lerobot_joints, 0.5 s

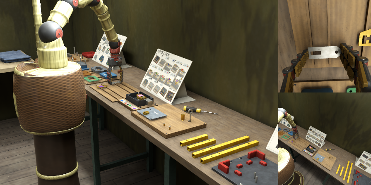R joints -46 47 31 71 0 31 -59, 479 468 21, 0 0 -100, -97 -26 0, 79. Torso joints 410. Base. Camera -19 -1983 801, 25 91 -33, 96 -27 -1
{"j1.pos": -46.1, "j2.pos": 46.7, "j3.pos": 31.0, "j4.pos": 70.6, "j5.pos": 0.4, "j6.pos": 31.4, "j7.pos": -59.1, "grip.pos": 59, "t1.pos": 409.8, "forward.pos": 0.0, "left.pos": 0.0, "turn_left.pos": 0.0}

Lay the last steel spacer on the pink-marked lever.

{"j1.pos": -45.0, "j2.pos": 39.2, "j3.pos": 31.0, "j4.pos": 75.7, "j5.pos": 0.4, "j6.pos": 33.6, "j7.pos": -57.3, "grip.pos": 51, "t1.pos": 409.8, "forward.pos": 0.1, "left.pos": -0.1, "turn_left.pos": 0.0}
